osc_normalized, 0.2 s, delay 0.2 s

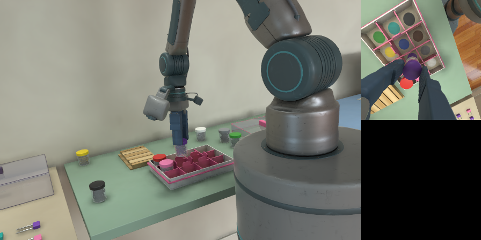R 446 85 122, -7 10 -99, -63 77 12, 39. Base. Camera -428 563 482, 84 -47 -28, -51 -85 -10

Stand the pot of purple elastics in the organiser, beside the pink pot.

[-0.002, -0.003, -0.075, 0.000, 0.000, 0.000, 0.26, 0.000, 0.000, 0.000]
